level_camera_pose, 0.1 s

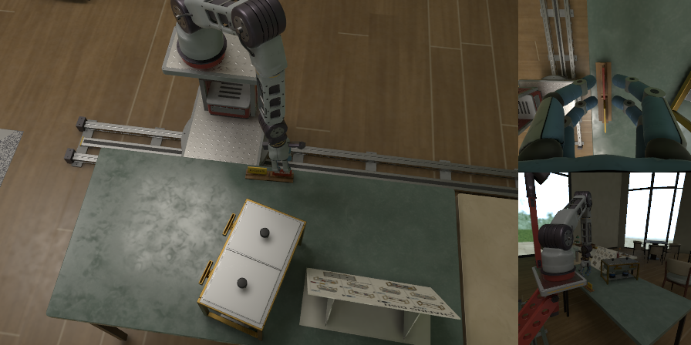R 80 1489 802, 17 98 -3, -10 -1 -99, 23, tips 19 -19 147, 18 19 147, -18 19 146, -18 -19 147. Base. Camera 1607, 0 89 46, 100 0 0
R520872451517598497490499401023t500500500i500500500m500500500r500500500 B500500500

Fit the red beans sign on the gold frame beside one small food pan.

R521880451518598498490500401023r500501500
